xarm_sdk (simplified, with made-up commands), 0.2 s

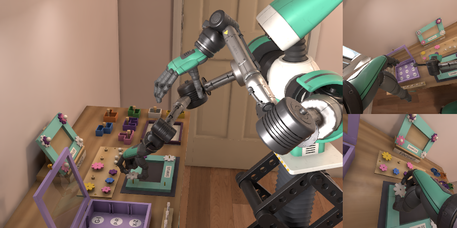R 539 -29 836, 0 1 -100, 80 -59 -1, 21, tips 16 22 107, 17 71 108, 6 44 66, -10 42 59, -21 41 53. L 419 125 1188, 0 0 -100, -100 0 0, 96, tips 15 12 123, 21 -106 124, 4 -106 125, -13 -107 122, -28 -104 102. Camera 616 1190 1617, -15 -90 -41, -99 15 2
right.set_servo_cartesian([539.1, -28.6, 836.0, -179.7, -0.4, 53.6])
right.set_gripper_position(185)
right.move_thumb(16.5, 21.7, 106.6)
right.move_index(16.7, 71.2, 107.6)
right.move_middle(6.2, 44.1, 65.8)
right.move_ring(-10.1, 41.9, 58.7)
right.move_little(-21.3, 40.9, 53.0)
left.set_servo_cartesian([418.8, 124.8, 1187.8, -180.0, -0.1, -90.0])
left.set_gripper_position(850)
left.move_thumb(15.1, 12.0, 123.1)
left.move_index(21.1, -105.7, 124.2)
left.move_middle(4.0, -106.2, 125.3)
left.move_ring(-12.5, -106.9, 121.5)
left.move_little(-28.1, -104.4, 102.2)

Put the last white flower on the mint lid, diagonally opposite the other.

right.set_servo_cartesian([538.2, -27.6, 831.2, -179.7, -0.4, 54.0])
right.set_gripper_position(154)
right.move_thumb(16.4, 24.2, 105.7)
right.move_index(17.1, 67.0, 106.3)
right.move_middle(6.3, 44.1, 65.4)
right.move_ring(-10.2, 42.3, 58.1)
right.move_little(-21.3, 40.9, 52.5)
